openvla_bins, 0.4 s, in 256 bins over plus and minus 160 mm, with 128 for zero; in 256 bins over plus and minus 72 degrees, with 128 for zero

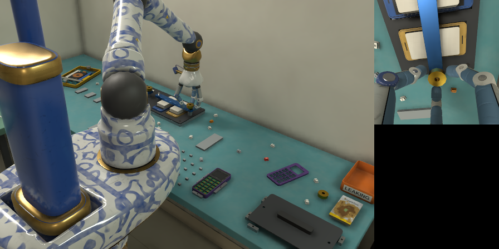R 12 -79 1411, -3 86 51, 98 -9 20, 37, tips 0 -27 147, 23 13 146, -23 13 147. Base. Camera 1516, 2 -86 -51

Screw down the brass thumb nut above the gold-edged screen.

128 128 128 131 52 83 66 128 128 128 128 128 128 128 128 128 128 128 128
